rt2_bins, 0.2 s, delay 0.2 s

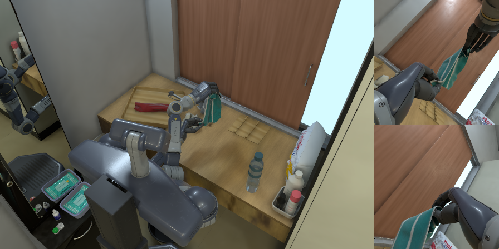R 659 119 1183, 81 -25 -53, 51 -16 85, 0, tips 17 46 122, 22 59 125, 4 56 125, -13 51 122, -28 54 109. L 592 130 996, 70 -71 7, -63 -66 -40, 0, tips 15 -46 120, 21 -58 124, 4 -57 123, -13 -57 122, -27 -59 109. Base. Camera -410 -548 2235, 55 43 -72, 60 -80 -1

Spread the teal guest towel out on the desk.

0 128 128 128 128 128 128 255 128 128 128 128 128 128 128 128 128 128 128 128 128 128 128 128 128 128 128 128 128 255 128 127 127 128 129 128 128 129 128 128 129 128 128 129 128 128 128 128
